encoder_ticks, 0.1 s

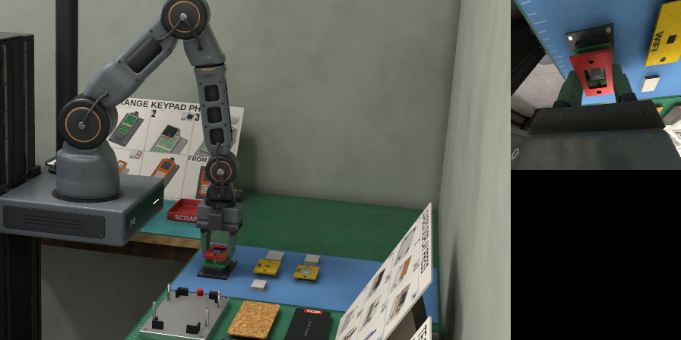R joints -9 34 136 1 9 -81, 353 49 53, 0 0 -100, 100 -1 0, 49. Torso joints 567. Base. Camera 739 -1734 692, -17 96 -24, 98 19 5
1941,2439,3600,2056,2151,1131,49,567,0,0,2048

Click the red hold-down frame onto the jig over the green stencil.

1943,2454,3595,2053,2140,1132,40,568,0,0,2048
